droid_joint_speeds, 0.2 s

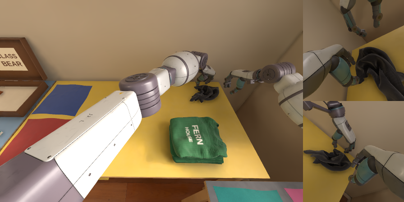R joints 58 57 -23 92 59 -56 3, 802 -479 834, 10 2 -99, 97 20 11, 32, tips 21 32 154, 30 84 155, 6 84 154. L joints 102 -18 -79 26 77 -41 -32, 912 -352 789, 20 3 -98, -39 92 -5, 48, tips 21 -24 153, 30 -92 155, 6 -93 154. Torso joints 409. Base. Head 0 48. Camera 224 0 1359, 67 0 -74, 0 -100 0

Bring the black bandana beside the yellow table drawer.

[0.00, 0.00, 0.00, 0.00, 0.00, 0.00, 0.00, 0.73, 0.000, 0.000, 0.000, 0.000, 0.000, 0.000, 0.000, 0.000, 0.000, -0.05, -0.09, 0.06, -0.20, 0.03, 0.06, -0.18, 0.59, 0.000, 0.000, 0.000, 0.000, 0.000, 0.000, 0.000, 0.000, 0.000, 0.000, 0.000, 0.000, 0.00, 0.00, 0.00]
